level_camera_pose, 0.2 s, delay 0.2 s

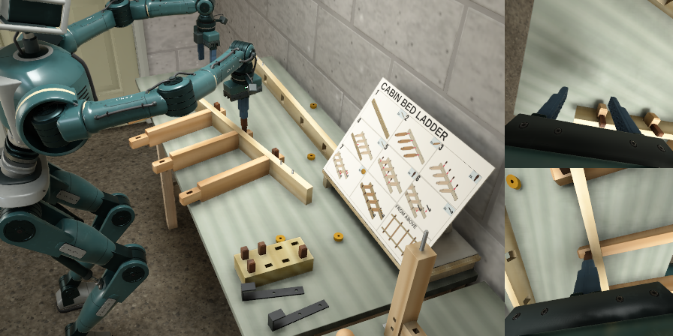R -27 852 1403, 2 100 1, -83 2 -56, 0. L -166 849 1775, -3 100 -2, 55 0 -83, 75. Base. Camera 964, 0 60 80, 100 0 0
R493713601502600501417502444000 L458712694497600498555500417075 B500500500

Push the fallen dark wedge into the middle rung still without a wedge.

R493724600500600500417500444000 L459713694497600498555500417075
